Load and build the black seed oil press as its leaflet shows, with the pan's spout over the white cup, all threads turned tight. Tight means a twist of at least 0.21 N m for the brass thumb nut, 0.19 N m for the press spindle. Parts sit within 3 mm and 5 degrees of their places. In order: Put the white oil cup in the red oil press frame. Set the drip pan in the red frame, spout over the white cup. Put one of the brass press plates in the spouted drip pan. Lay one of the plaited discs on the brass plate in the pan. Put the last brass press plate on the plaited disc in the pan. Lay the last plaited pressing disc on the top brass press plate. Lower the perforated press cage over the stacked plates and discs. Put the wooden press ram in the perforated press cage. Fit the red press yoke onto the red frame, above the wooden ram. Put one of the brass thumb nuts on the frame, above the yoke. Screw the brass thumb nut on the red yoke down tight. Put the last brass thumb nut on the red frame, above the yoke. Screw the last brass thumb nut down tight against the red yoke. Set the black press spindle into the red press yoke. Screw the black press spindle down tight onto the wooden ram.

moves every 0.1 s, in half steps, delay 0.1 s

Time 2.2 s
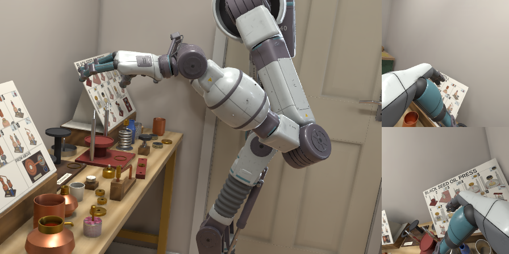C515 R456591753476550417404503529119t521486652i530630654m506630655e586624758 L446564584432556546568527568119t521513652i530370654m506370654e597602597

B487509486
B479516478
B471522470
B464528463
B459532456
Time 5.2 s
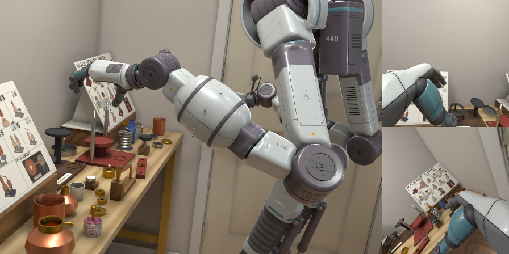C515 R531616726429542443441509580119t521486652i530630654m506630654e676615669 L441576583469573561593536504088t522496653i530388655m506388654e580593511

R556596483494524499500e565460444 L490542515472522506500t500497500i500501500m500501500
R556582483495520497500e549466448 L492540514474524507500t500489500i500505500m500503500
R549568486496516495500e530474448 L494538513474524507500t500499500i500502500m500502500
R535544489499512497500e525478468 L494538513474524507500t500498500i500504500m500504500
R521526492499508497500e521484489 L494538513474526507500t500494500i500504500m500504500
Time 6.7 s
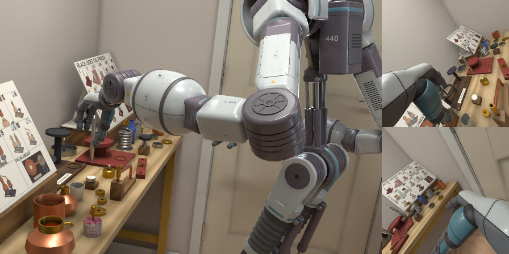C515 R547643722419541459461516591119t521486652i530630654m506630654e693603654 L436608591474595517554529421065t522484653i530400655m506399655e547559484

L497532505480530509500
L495532504481530512500
L495532504481530512500
L495532504482530510500
L495530504484530511500
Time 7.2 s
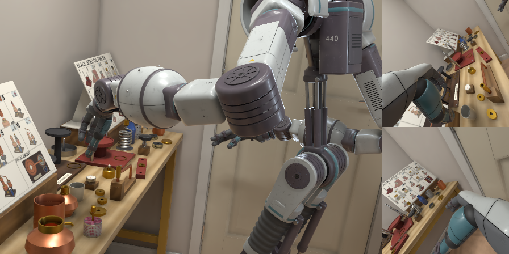C515 R547643722419541459461516591119t521486652i530630654m506630654e693603654 L434616592468594508528517406065t522484653i530400655m506399655e533547482

L496530502484530511500
L494528501484530511500
L496526502485528509500
L497522501489522507500
L500514500492516505500
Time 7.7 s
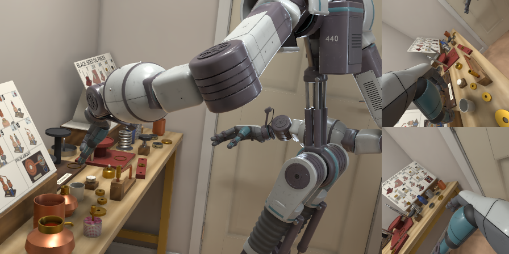C515 R547643722419541459461516591119t521486652i530630654m506630654e693603654 L433624593460591504500504400065t522484653i530399655m506399655e519537483

L500506500
hold
L500500500500500500500
hold
hold
hold
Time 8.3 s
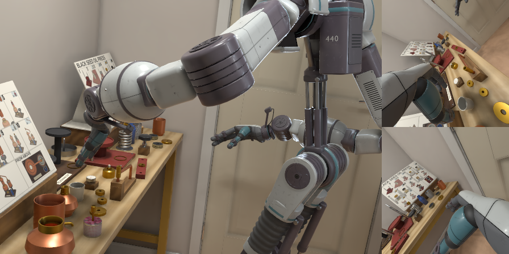C515 R547643722419541458461516591119t521486652i530630654m506630654e693603654 L433626593458591503492500400065t522484653i530399655m506399655e516535483

hold
R499500502 L499500502
hold
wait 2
L500494500
L498490499
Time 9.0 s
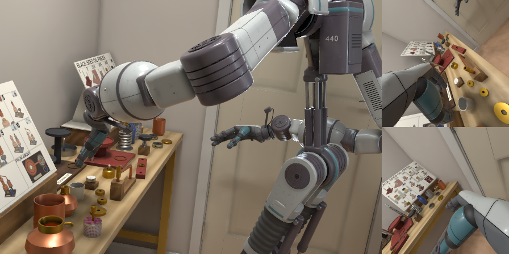C515 R547643722419541458461516591119t521486652i530630654m506630654e693604654 L432626593458591503492500400065t522484653i530400655m506399655e516535483

L497502498
L494520499
L490538501
L489550503e468496513
L491556504e465494514
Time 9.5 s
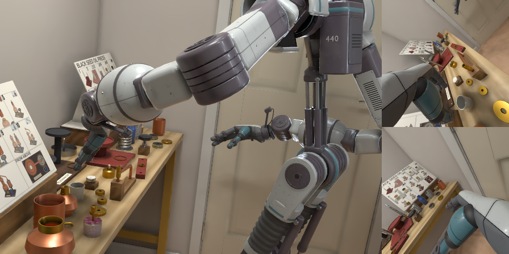C515 R547643722419541459461516591119t521486652i530630654m506630654e693604654 L431630593458591503492500400065t522485653i530399655m506399655e514535484

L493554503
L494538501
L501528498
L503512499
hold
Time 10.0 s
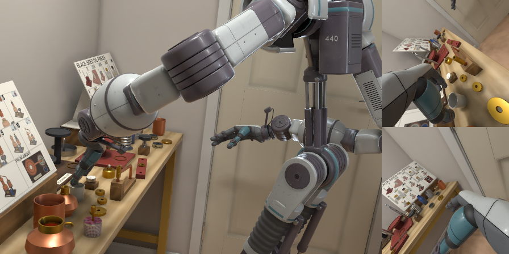C515 R547643722419541458461516591119t521486652i530630654m506630654e693604654 L429641593458591503492500400065t522485653i530399655m506399655e507535487

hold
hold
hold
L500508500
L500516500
